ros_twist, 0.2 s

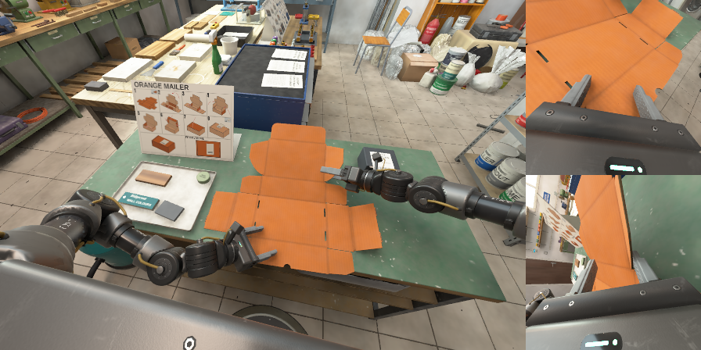R 627 -118 92, 45 79 -42, 38 -59 -71, 61. L 367 57 18, 57 -67 -48, -77 -64 -2, 76. Base. Head 12 50. Camera 123 14 633, 63 13 -77, 21 -98 0

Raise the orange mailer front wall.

right_twist: {linear: {x: -0.102, y: -0.044, z: 0.063}, angular: {x: -0.17, y: -0.85, z: 0.66}}
right_gripper: {position: 0.038}
left_twist: {linear: {x: 0.000, y: 0.000, z: 0.000}, angular: {x: 0.00, y: 0.00, z: 0.00}}
left_gripper: {position: 0.076}
cmd_vel: {linear: {x: 0.000, y: 0.000}, angular: {z: 0.00}}
head: {pan: 0.00, tilt: 0.00}
